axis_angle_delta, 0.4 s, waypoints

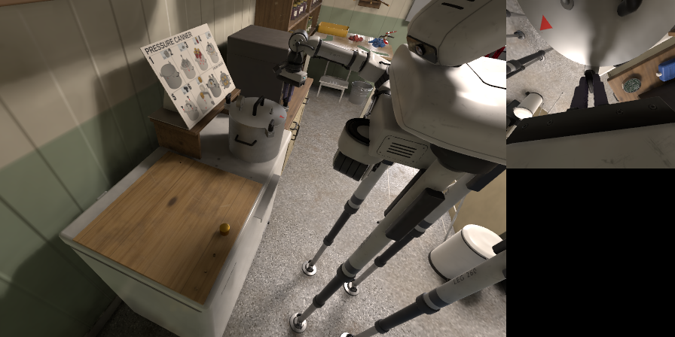R 536 -314 1075, 0 0 -100, 94 -33 0, 11. Base. Camera 380 608 1528, 20 -69 -69, -93 -36 9

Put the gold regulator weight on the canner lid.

position: 0.0 0.0 0.0; rotation: -0.06 -0.03 -1.00 0.4; gripper: 3.1
base: 0.0 0.0 0.0
